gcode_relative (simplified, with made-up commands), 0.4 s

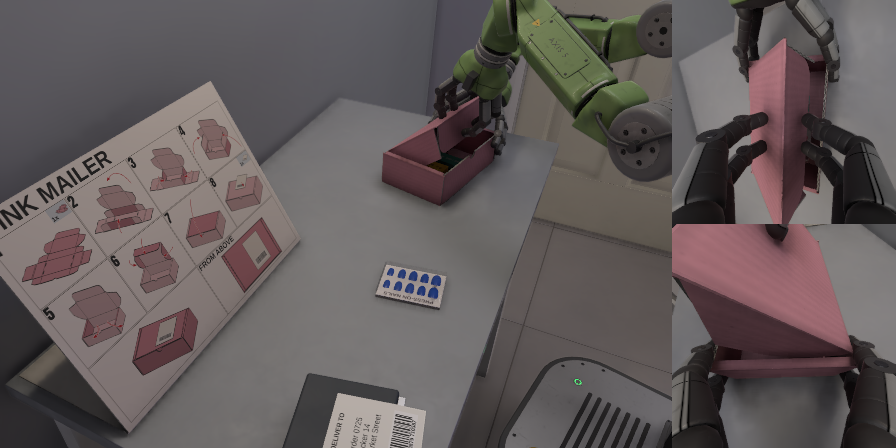R 519 -83 43, 1 73 -69, 100 -2 0, 126, tips 19 -75 145, 18 73 146, -18 73 146, -18 -74 145. L 494 7 128, 34 -18 -92, -94 1 -35, 36, tips 18 27 147, 18 -26 147, -18 -27 147, -18 28 146. Base. Camera 62 924 612, 50 -62 -60, -78 -63 0

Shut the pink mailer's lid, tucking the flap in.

T1 G91 G1 X0.0 Y0.0 Z0.0 A0.0 B0.0 C0.0 S116.6
T1 M100 (index) 0.0 1.6 -0.1
T2 G91 G1 X-10.7 Y5.8 Z-19.1 A0.0 B-2.6 C0.4 S36.6
T2 M100 (index) 0.0 -0.7 -0.6
T2 M100 (ring) 0.0 -1.1 -0.1
